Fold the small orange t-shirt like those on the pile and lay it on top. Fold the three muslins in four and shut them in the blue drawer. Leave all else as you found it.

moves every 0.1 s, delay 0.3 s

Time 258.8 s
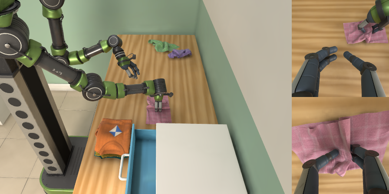C542 R519745488500600498497498400010t500488640i512516643m488516643e439666445 L485710526556583498486507401015t500517645i512484646m488484646e373685535

R499500500499500500500t500490503i500508502m500508502
Rt500491503i500508502m500508502
Rt500492503i500507502m500507502
Rt500493503i500505502m500505502
Rt500493502
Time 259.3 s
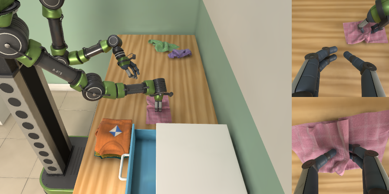C542 R519745488500600498497498400021t500481644i512519645m488519645e439665445 L485710526556583498486507401015t500517645i512484646m488484646e373685535

hold
Rt500494501
Ri500501500
Rt500498501i500499500m500500499
Rt500505499i500495499m500495499
Rt500512496i500490497m500490497
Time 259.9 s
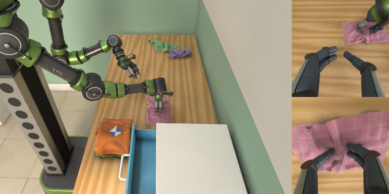C542 R519744488500600498497498400031t500476645i512524647m488524647e439665445 L485710526556583498486507401015t500517645i512484646m488484646e373685535

Rt500519493i500484495m500485496
R498502499499500500500t500521491i500483494m500483494
Rt500516493i500486495m500486495
R499499500499500500500t500510496i500490497m500490497
Rt500508498
R499499500499500500500i500491497m500491497
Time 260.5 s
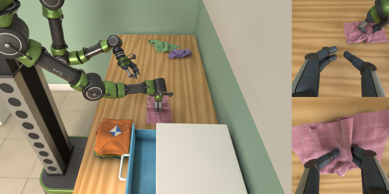C542 R519745488500600497497497400001t500492639i512510643m488511643e439665445 L485710526556583498486507401015t500517645i512484646m488484646e373685535

R499500500499500500500t500509497i500490497m500490497
R499500500498500500500t500510496i500489496m500489496
hold
Rt500511495i500488495m500488495
hold
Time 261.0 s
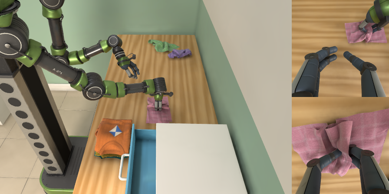C542 R519745489500600496497496400000t500495640i512509644m488509644e439665446 L485710526556583498486507401015t500517645i512484646m488484646e373685535

hold
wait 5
R498497499
R498492499
R499485499501500500500
R500478499502500500500m500488495
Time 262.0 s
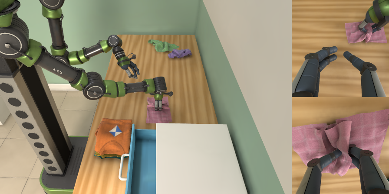C542 R519745489500600495497495400000t500495640i512508644m488509644e439665446 L485710526556583498486507401015t500517645i512484646m488484646e373685535

R499474499503500500500
R498472499503500500500i500488495
R498472499503500500500t500512495m500488495
R499472499
R499477499502500500500t500512494i500487494m500487494
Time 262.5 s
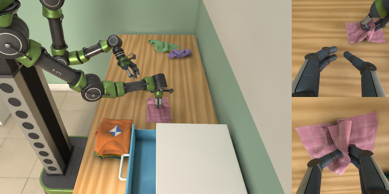C542 R518738489500600497497497400000t500495640i512508644m488508644e438667445 L485710526556583498486507401015t500517645i512484646m488484646e373685535

R499483499t500512494i500486494
R499490499m500486494
hold
Rt500513494
hold
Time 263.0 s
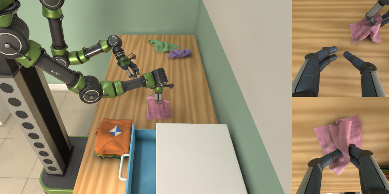C542 R518728488500600500497500400000t500496641i512508645m488509645e436668444 L485710526556583498486507401015t500517645i512484646m488484646e373685535

Rt500513493
Ri500485493
R499497500t500513493m500485493
R499494500
R499488500
R498482499
R498476499
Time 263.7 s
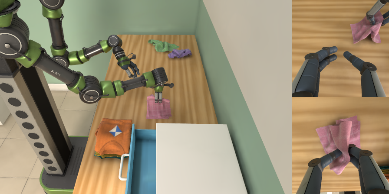C542 R518727488500600500497500400000t500496641i512508645m488508645e436668444 L485710526556583498486507401015t500517645i512484646m488484646e373685535

R497472499
R496471497
R493471495
R490474491
R488477488
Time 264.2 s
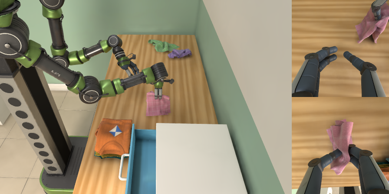C542 R518720488500600500497500400000t500496641i512508645m488508645e435668444 L485710526556583498486507401015t500517645i512484646m488484646e373685535

R488481488
R489486490
R493491493
hold
hold
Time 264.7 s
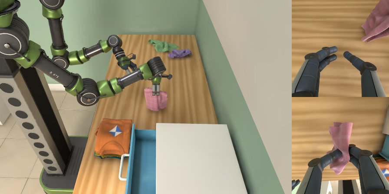C542 R514709485500600500497500400000t500496641i512508645m488508645e433670442 L485710526556583498486507401015t500517645i512484646m488484646e373685535

hold
hold
R498499500
hold
hold
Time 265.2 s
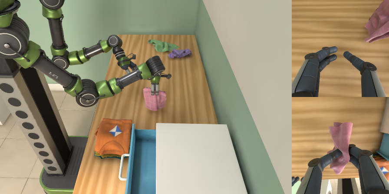C542 R513708483500600500497500400000t500496641i512508645m488508645e432671441 L485710526556583498486507401015t500517645i512484646m488484646e373685535

hold
hold
hold
hold
hold
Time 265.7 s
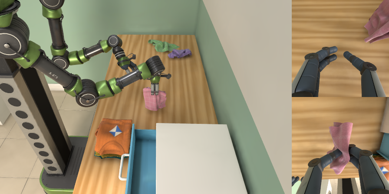C542 R513708484500600500497500400000t500496641i512508645m488508645e432671441 L485710526556583498486507401015t500517645i512484646m488484646e373685535

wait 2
R499498499 L499498500
R499493499e501493500 L499493500e501494500
R499485499e501486500 L499486500e501486500
R499477500e501478500 L499477499e501479500
R499470500e502474500 L499470499e502475500
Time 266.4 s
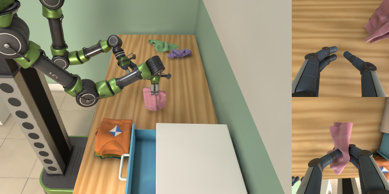C542 R513708483500600500497500400000t500496641i512508645m488508645e432671441 L485710526556583498486507401015t500517645i512484646m488484646e373685535

R499468500e502472500 L499468499e503474500
R499468500e502472500 L499468500e503473500
R499471499e501472500 L499471500e502473500
R499472499e501472500 L499472500e501473500
R499472499e501472500 L499472499e501473500
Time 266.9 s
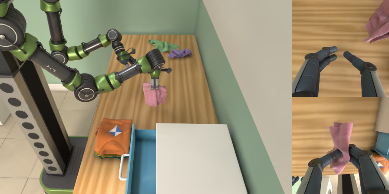C542 R513697483500600500497500400000t500496641i512508645m488508645e432663441 L485700526556583498486507401015t500517645i512484646m488484646e374677535

R499473500e500473500 L499473499e501473500
R499473500e501473500 L499473499e501473500
R499473500e501473500 L499474500e501473500
R499474499e500473500 L499474500e500473500
R499478499e499473500 L499478500e499473500
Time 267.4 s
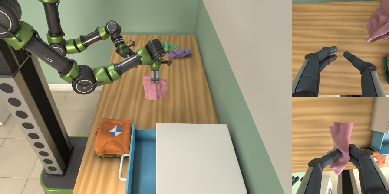C542 R513686483500600500497500400000t500496641i512508645m488508645e432652441 L485688526556583498486507401015t500517645i512484646m488484646e374666535

R499485499e499479499 L499484499e499479500
L498492499
hold
hold
hold
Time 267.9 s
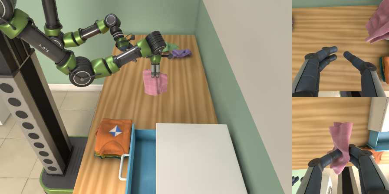C542 R513677483500600500497500400000t500496641i512508645m488508645e432641441 L485679526556583498486507401015t500517645i512484646m488484646e373655535

R498498496500501500500
R497497490500502500500
R495497480500504499500
R494496470500506499500
R493496461500508499500
R492496455500509499500
R492496451500509499500
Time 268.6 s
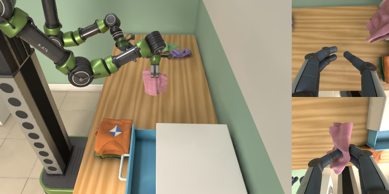C542 R512676481500600500495500400000t500496641i512508645m488508645e431641440 L485679526556583498486507401015t500517645i512484646m488484646e373654535

R491496449500509500500
R491496449500510500500
R491496450500510499500
R491497450500510499500
R491497450500510499500
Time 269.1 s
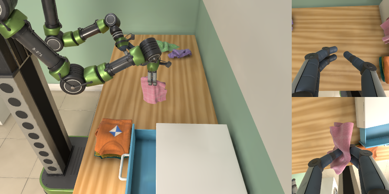C542 R510675463502600500483500402000t500496641i512508645m488508645e424645433 L485679526556583498486507401015t500517645i512484646m488484646e373654535

R491498450500510499500
R491498450500510499500
R491499450500511500500
R492499450500512500500
R491499450500513500500
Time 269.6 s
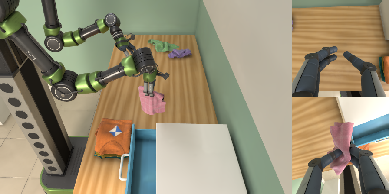C542 R506674442503600501468502405000t500496641i512508645m488508645e418648426 L485679526556583498486507401015t500517645i512484646m488484646e373654535

R491500450500514500500
R491500450500514499500
R491499450500514499500
R491499450500514499500
R490499450500515500500
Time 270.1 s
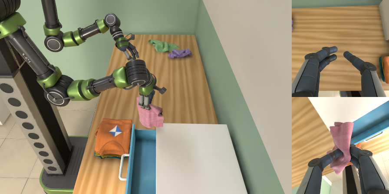C542 R503674421503600501452502412000t500496641i512508645m488508645e414650420 L485679526556583498486507401015t500517645i512484646m488484646e373654535

R491500450500515500500
R491500450500515500500
R492499450500514500500
R492499450500514499500
R492499450500514499500
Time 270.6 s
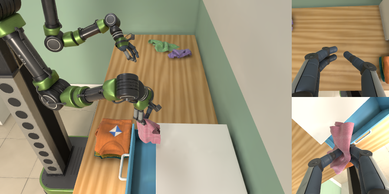C542 R500674400504600501435504424000t500496641i512508645m488508645e411650415 L485679526556583498486507401015t500517645i512484646m488484646e373654535

R492499450500514499500
R493500450500513500500
R494501450500512500500
R494503450500511500500
R495504451500510500500
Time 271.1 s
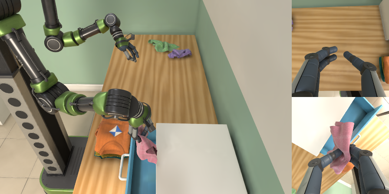C542 R497674379505600501421505439000t500496641i512508645m488508645e410649409 L485679526556583498486507401015t500517645i512484646m488484646e373654535

R495504455500510500500
R496503460499509500500
R496503470499507500500
R497501479
R498500489
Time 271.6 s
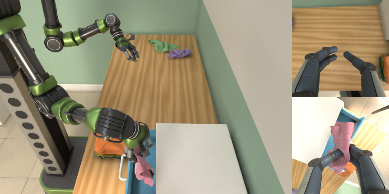C542 R495676358505600501412505452000t500496641i512508645m488508645e413647402 L485679526556583498486507401015t500517645i512484646m488484646e373654535

R499499496500501500500
hold
hold
hold
hold
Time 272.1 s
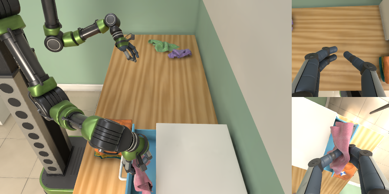C542 R494677349505600500409505458000t500496641i512508645m488508645e414645398 L485679526556583498486507401015t500517645i512484646m488484646e373654535

hold
hold
R499498502
hold
hold
R499499501
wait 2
R499501501
R498504501
R497510501
R497515501
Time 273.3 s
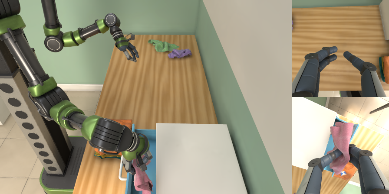C542 R494677349505600500409505458000t500496641i512508645m488508645e414645398 L485679526556583498486507401015t500517645i512484646m488484646e373654535

R497520501
R497523501
R497524501499497500500
R498524501499494500500
R500522500499490500500
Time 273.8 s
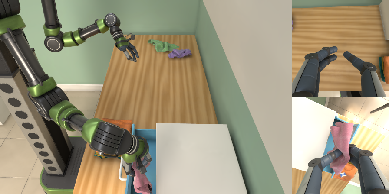C542 R494681349505600500409505458000t500496641i512508645m488508645e413646399 L485679526556583498486507401015t500517645i512484646m488484646e373654535

R502520499499487500500
R503517498499485500500
R503515498499484500500
R503514497499484500500
R503512497500484500500
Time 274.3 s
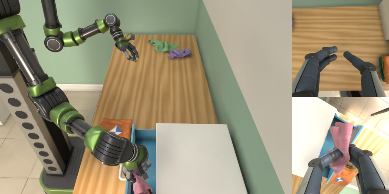C542 R493691349505600500414504450000t500496641i512508645m488508645e413646399 L485679526556583498486507401015t500517645i512484646m488484646e373654535

R503511498500484501500
R503509498500484501500
R503509498499484501500
R504508498499484500500
R504508498499484500500
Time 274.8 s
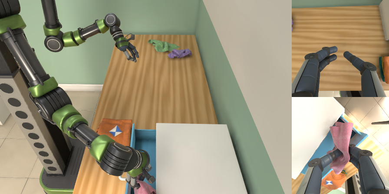C542 R495698347504600500427503431000t500496641i512508645m488508645e417643394 L485679526556583498486507401015t500517645i512484646m488484646e373654535

R504507497500484501500
R503507497500484501500
R503507497499484501500
R503507498499484501500
R503506498500484501500
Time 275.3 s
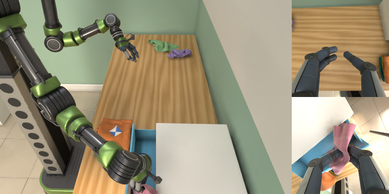C542 R497702346503600500445502416000t500496641i512508645m488508645e422638390 L485679526556583498486507401015t500517645i512484646m488484646e373654535

R503505497500484501500
R503505497500485501500
R503505497500486501500
R502504498500487501500
R501502499500490500500
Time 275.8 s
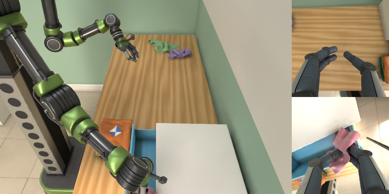C542 R498705345502600500464501407000t500496641i512508645m488508645e429632385 L485679526556583498486507401015t500517645i512484646m488484646e373654535

R500501500499493500500
hold
hold
hold
hold
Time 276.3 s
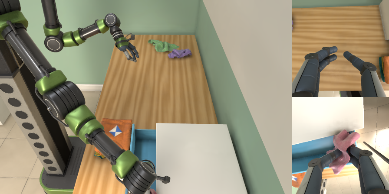C542 R500707343500600501483501402000t500496641i512508645m488508645e435625380 L485679526556583498486507401015t500517645i512484646m488484646e373654535

R499500501499499500500
R500502503498498500500
R500506505497497500500
R500509508495495501500
R500512511492494500500
R501513513490494500500
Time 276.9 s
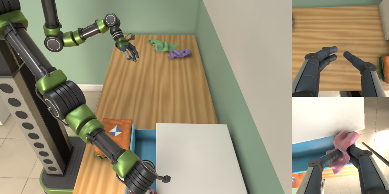C542 R500708343500600499485499401000t500496641i512508645m488508645e435625381 L485679526556583498486507401015t500517645i512484646m488484646e373654535

R501514516489495499500
R501514517489495499500
R501514518489496498500
R501514518489497498500
R500513519489497497500
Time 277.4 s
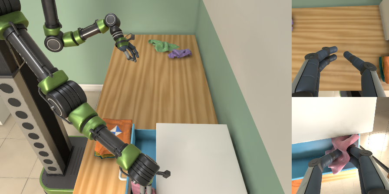C542 R501713347500599489492489401000t500496641i512508645m488508645e434630387 L485679526556583498486507401015t500517645i512484646m488484646e373654535

R500513519488498496500
R500511518489498495500
R500509516490499496500
R500506512493499497500
R500504509495499498500
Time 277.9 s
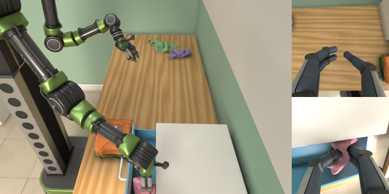C542 R501719354504596473496473404000t500496641i512508645m488508645e428638397 L485679526556583498486507401015t500517645i512484646m488484646e373654535

hold
hold
hold
hold
R499500502499500499500
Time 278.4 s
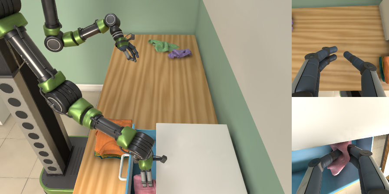C542 R502722358509593464496464407000t500496641i512508645m488508645e423643403 L485679526556583498486507401015t500517645i512484646m488484646e373654535

R499501505498500499500
R499502509496500499500
R500503513494499498500
R500505516493499498500
R499507519492498497500
R500507520491498496500
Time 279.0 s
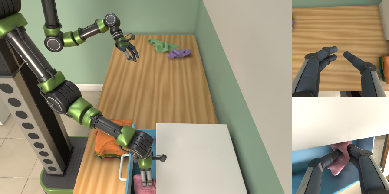C542 R502723360509592462496462408000t500496641i512508645m488508645e422644405 L485679526556583498486507401015t500517645i512484646m488484646e373654535

R500508521491498496500
R501508520492498496500
R500509520492497496500
R501509520493497496500
R500508520494498496500
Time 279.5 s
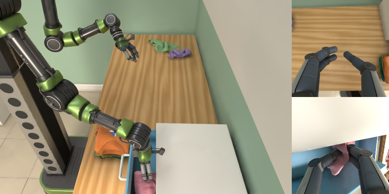C542 R502726367514586452497452413000t500496641i512508645m488508645e417647411 L485679526556583498486507401015t500517645i512484646m488484646e373654535

R501506519495498496500
R500505517
R500503513497499498500
R500502509
R499501505
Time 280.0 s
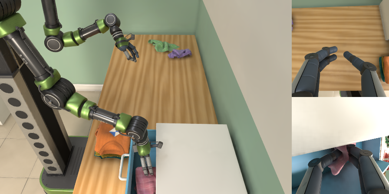C542 R503729375520580444497443418000t500496641i512508645m488508645e413650417 L485679526556583498486507401015t500517645i512484646m488484646e373654535

hold
hold
hold
L500500497498500500500t500506500i500495500m500495500
L501502491496500500500t500514500i500486500m500486500
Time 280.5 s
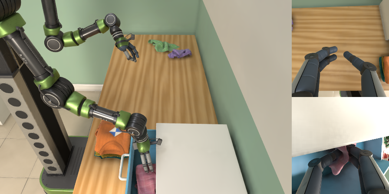C542 R504730378522578442496441419000t500496641i512508645m488508645e411650418 L485679526556583498486507401015t500517645i512484646m488484646e373654535

L503504482492500500500t500514500i500486500m500486500
L504506473488499500500
L506508464484499501500
L507510458481499501500
L507510455480499501500
L507511453479499501500
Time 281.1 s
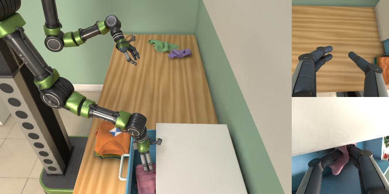C542 R504730378522579442496441419000t500496641i512508645m488508645e411650418 L486680521556582492487500401042t500530645i512471647m488471647e373654535

L507511453478499501500
L508511453478499500500
L508511453478499500500
L508511453479499500500
L507510456480499500500
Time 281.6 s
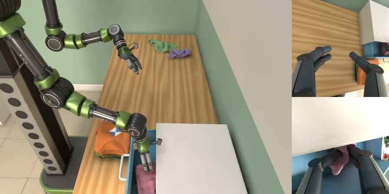C542 R504730378522579442496441419000t500496641i512508645m488508645e411650418 L490685502555578471489472405045t500532645i512470647m488470646e375654537

L506509462482499500500
L504507471486499500500
L503505481491499500500
L501502490495500500500
hold
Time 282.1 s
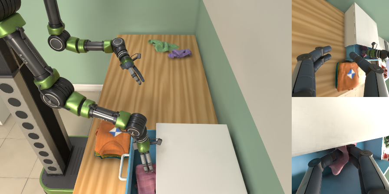C542 R504730378522579442496441419000t500496641i512508645m488508645e411650418 L493689482555567450491446417045t500532645i512470647m488470646e379654538

hold
hold
L499500500
hold
Lt500492500i500508500m500508500
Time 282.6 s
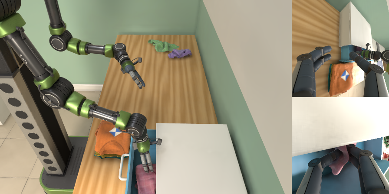C542 R503730378522579442496441419000t500496641i512508645m488508645e411650418 L494690477555563445491439421045t500532645i512470647m488470646e381655538

Lt500488500i500512500m500512500
Lt500488500i500512500m500512500
Lt500495500i500504500m500504500
Lt500494498i500505499m500505499
Lt500497500i500503500m500503500
Lt500495499i500504499m500504499
Lt500488496i500510497m500510497
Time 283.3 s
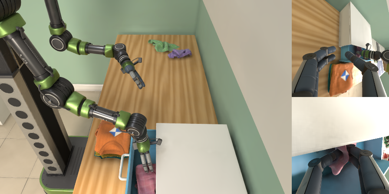C542 R504730378522579442496441419000t500496641i512508645m488508645e411650418 L494690477555563445491439421022t500520645i512481647m488481647e381655538

Lt500499500i500501500m500501500
Lt500494498i500506499m500506499
Lt500506503i500496502m500496502
Lt500498500i500502500m500502500
Lt500505502i500497501m500497501
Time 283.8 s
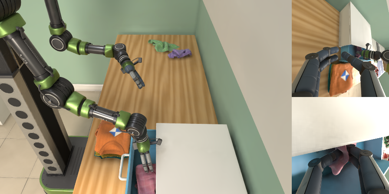C542 R504730378522579442496441419000t500496641i512508645m488508645e411650418 L494690477555563445491439421006t500511643i512487645m488487645e381655538

Lt500503501
Li500498501m500498501
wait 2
R500499501501499500500
R500500502502499499500
R501502503503499498500
R502503504505498496500
